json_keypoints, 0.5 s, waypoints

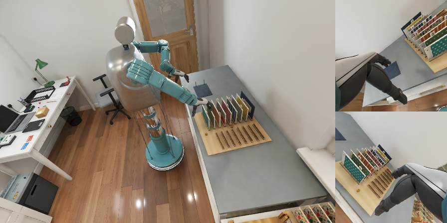R 322 -467 340, 0 0 -100, 100 0 0, 96, tips 15 -12 123, 21 106 124, 4 106 125. L 351 -22 282, -1 -1 -100, -100 1 1, 96, tips 15 12 123, 21 -106 124, 4 -106 125. Base. Camera 30 -1144 1076, 9 73 -68, 93 -30 -20
{"right": {"points": [322.1, -467.1, 459.8, 264.1, -467.0, 339.8, 380.1, -466.9, 339.8], "thumb": [15.0, -12.0, 123.1], "index": [21.2, 105.6, 124.3], "middle": [4.0, 106.3, 125.3]}, "left": {"points": [352.5, -21.1, 402.3, 292.9, -21.6, 283.1, 408.9, -22.1, 281.6], "thumb": [15.2, 12.0, 123.1], "index": [21.2, -105.7, 124.2], "middle": [4.1, -106.2, 125.3]}, "base": [0.0, 0.0, 0.000]}

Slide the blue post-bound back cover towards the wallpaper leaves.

{"right": {"points": [322.3, -466.7, 460.0, 264.3, -466.7, 340.0, 380.3, -466.6, 340.0]}, "left": {"points": [529.8, 120.1, 412.7, 447.8, 105.8, 308.6, 560.3, 87.8, 287.1]}}
